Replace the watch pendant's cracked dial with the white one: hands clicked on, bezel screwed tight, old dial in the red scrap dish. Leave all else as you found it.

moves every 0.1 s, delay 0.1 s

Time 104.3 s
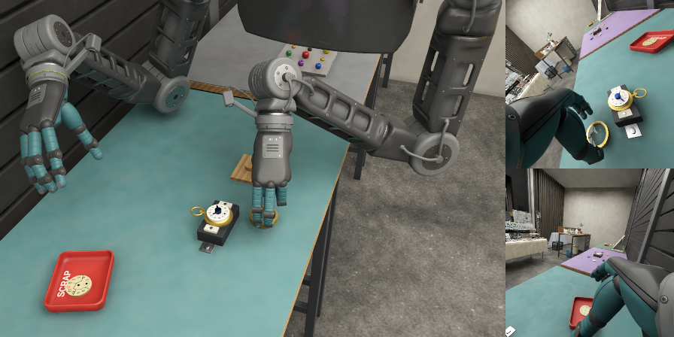C539 R432621402540584465478471407096t515488623i521606624m504606625r487607622e448645505 L505653415500600500502500600063t515492624i524413625m507414625r490460566e585649453

hold
hold
hold
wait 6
L500506500
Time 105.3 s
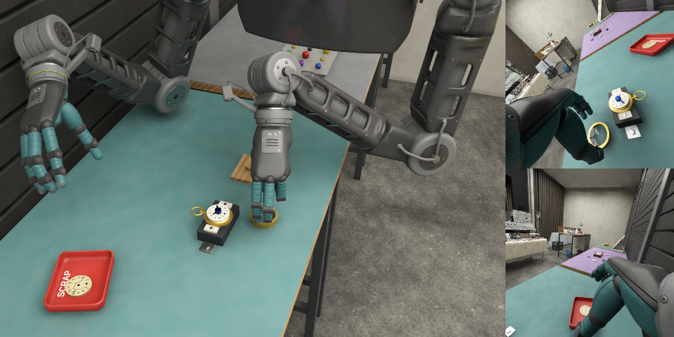C539 R432621402540584465478471407096t515488623i521606624m504606625r487607622e448645505 L505652415500600500502500600063t515492624i524413625m507414625r490460566e584648453

L501512500
L501514500e508501499
L501512500
L500510500
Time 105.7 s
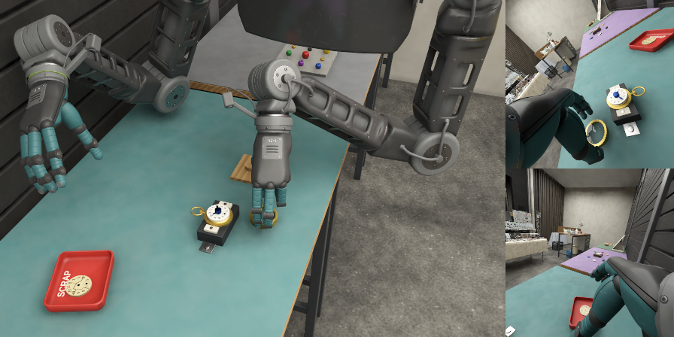C539 R432621402540584465478471407096t515488623i521606624m504606625r487607622e448645505 L505657415500600500502500600063t515492624i524413625m507414625r490460566e587649453

L500509500
L500506500
hold
L500501500
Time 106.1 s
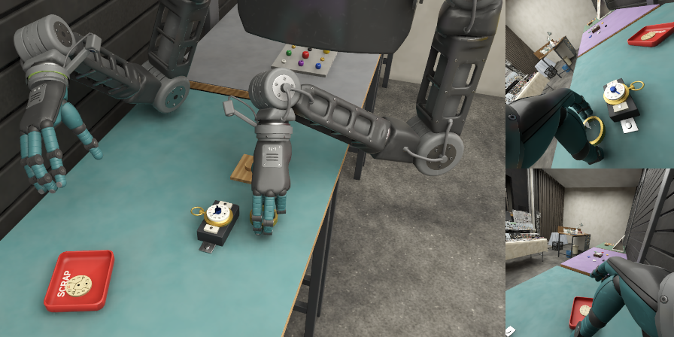C539 R432621402540584465478471407096t515488623i521606624m504606625r487607622e448645505 L505659415500600500502500600063t515492624i524413625m507414625r490460566e588649453

Lt500488500i500513500m500512500
hold
Lt500489500i500511500m500512500
Lt502482497i499507499m499507498r500500499
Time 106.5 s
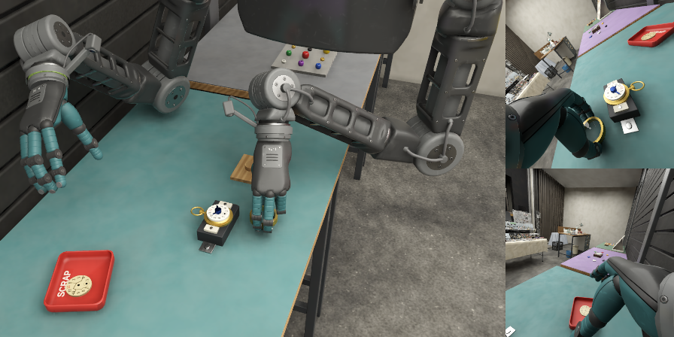C539 R432621402540584465478471407096t515488623i521606624m504606625r487607622e448645505 L505659415500600500502500600046t515485625i524424625m507424625r490460566e588649453

Lt504461488i498516497m499516495r500500497
Lt506447476i497525493m499523490
Lt506449477m500524490r500500497
Lt506449477i497529492m500527490r500500497
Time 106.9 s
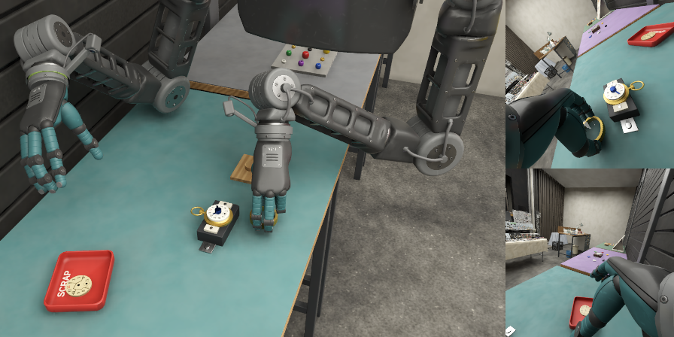C539 R432621402540584465478471407096t515488623i521606624m504606625r487607622e448645505 L505660415500600500502500600042t515481624i525424625m506424625r490460563e588649454

Lt505454481i497526493m500525491r500500497
Lt504460485i496522495m499521493r500500497
Lt503467489i496518496m499517495r500499497
Lt502475494i497513498m499513497
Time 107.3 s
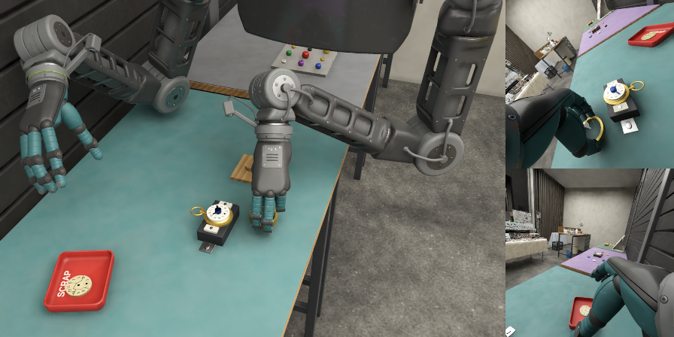C539 R432621402540584465478471407096t515488623i521606624m504606625r487607622e448645505 L505659415500600500502500600042t515482624i525424625m506424625r490459559e588649454

Lt501482496i498510498m500509498r500499497
Lt501488498i499506499m500506499r500500499
Lt500497500i500502500m500502500r500500501
Lt500501500i500499500m500499500
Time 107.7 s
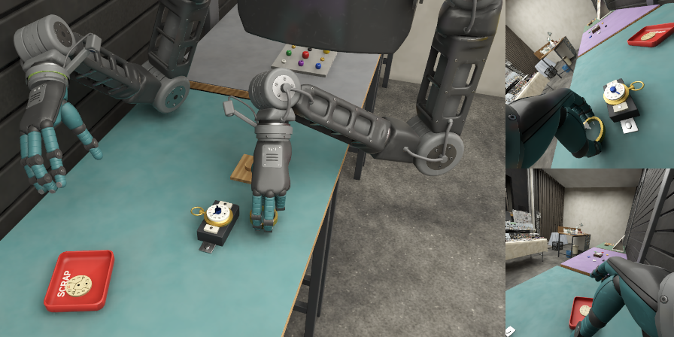C539 R432621402540584465478471407096t515488623i521606624m504606625r487607622e448645505 L505659415500600500502500600046t514485625i525424625m506423625r490459558e588649454

Lt500502500i500496500m500496500
Lt500506499i500493500m500493500r500501501
Lt501512499i500486500m500486500r500501504
Lt501510500i499486500m501486500r500501506
Lt500503500i499489499m501488499r500500505
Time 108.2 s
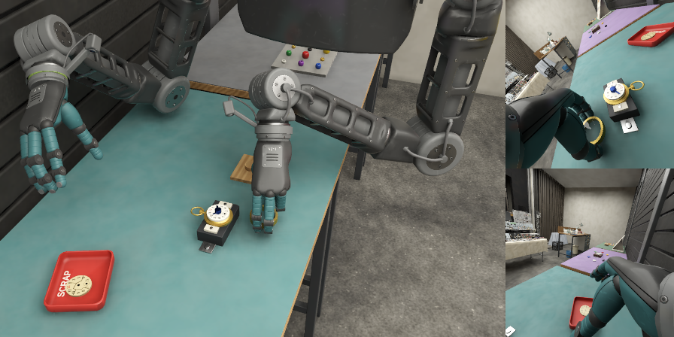C539 R432621402540584465478471407096t515488623i521606624m504606625r487607622e448645505 L505660415500600500502500600065t515493624i525413626m506414625r490460561e588649454

Li499501500m501492500r500500503
Lt500497500i500506500r500500502
Li500507500m500499500
Li500504500m500500501
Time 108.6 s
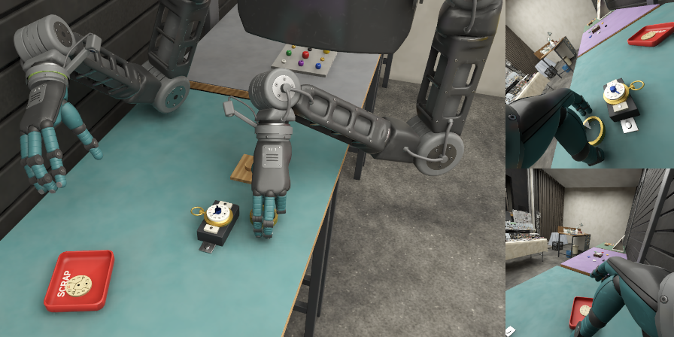C539 R432621402540584465478471407096t515488623i521606624m504606625r487607622e448645505 L505660415500600500502500600070t515493624i524412625m507405625r490460565e588649454

Lm500502500
Lm499503500
Lm499504500
hold
L500497500m500503501
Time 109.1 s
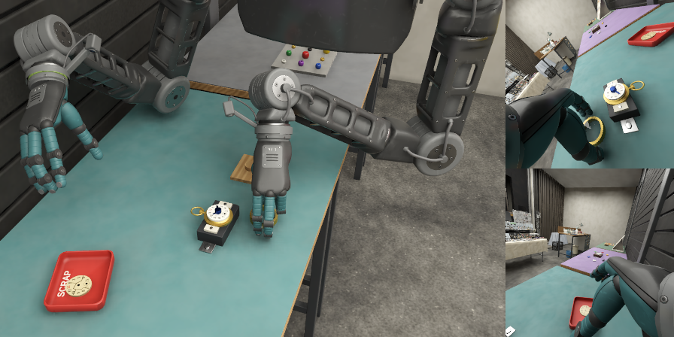C539 R432621402540584465478471407096t515488623i521606624m504606625r487607622e448645505 L505660415500600500502500600066t515492624i524414625m506408625r490460566e588649454

L500490500m500503501
L500486500m500503500
L500487500m500504500
L499489501
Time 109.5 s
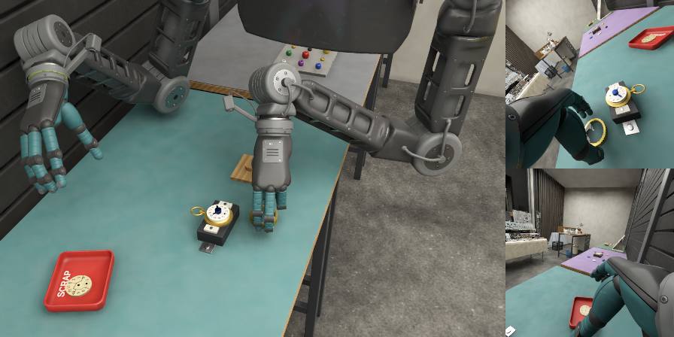C539 R432621402540584465478471407096t515488623i521606624m504606625r487607622e448645505 L505655415500600500502500600064t515492624i524414625m506412625r490460566e586649453

L499490502
L499493502
hold
hold
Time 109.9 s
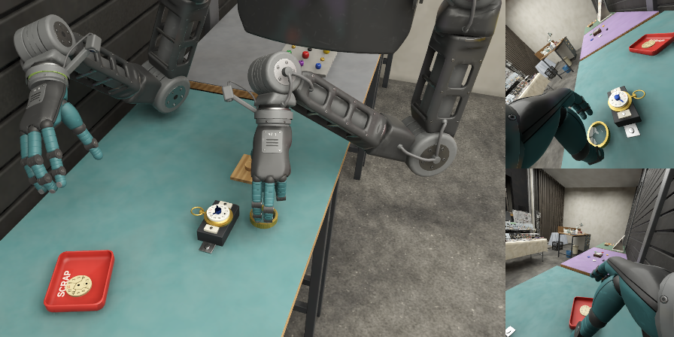C539 R432621402540584465478471407096t515488623i521606624m504606625r487607622e448645505 L505652416500600500502500600063t515492624i524414625m506414626r490460566e584649453

hold
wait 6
L501506498
L501512497
L501514499
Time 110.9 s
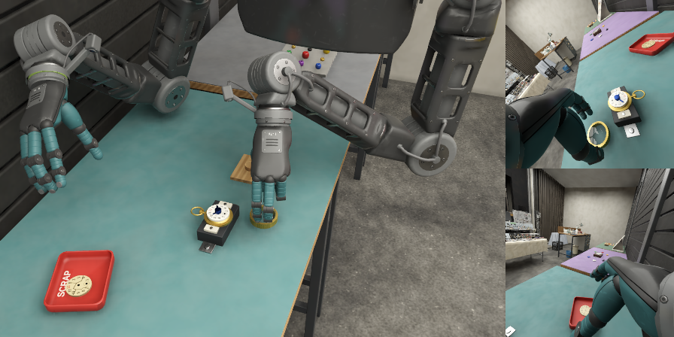C539 R432621402540584465478471407096t515488623i521606624m504606625r487607622e448645505 L505654415500600500502500600063t515492624i524414625m506414626r490460566e586649453

L500512500
L500511500
L500509500
L500506500
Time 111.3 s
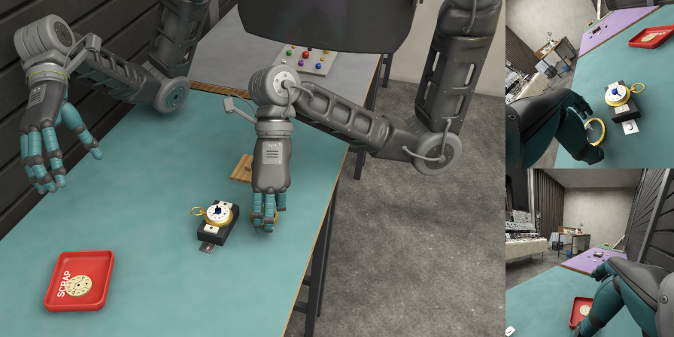C539 R432621402540584465478471407096t515488623i521606624m504606625r487607622e448645505 L505659415500600500502500600063t515492624i524414625m506414626r490460566e588649454

L500502500
hold
Lt500493500i500506500m501506500
Lt500487500i500512500m501512500
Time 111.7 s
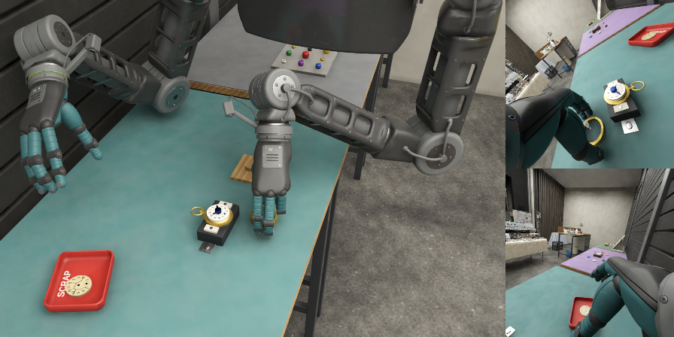C539 R432621402540584465478471407096t515488623i521606624m504606625r487607622e448645505 L505660415500600500502500600060t515491624i524416625m506415625r490460566e588649454

Lt500488500i500512500m500512500
Lt500491500i500504500m500503500
Lt502471493i499511498m499510497r500500498
Lt505453482i498521494m499519492r500500497
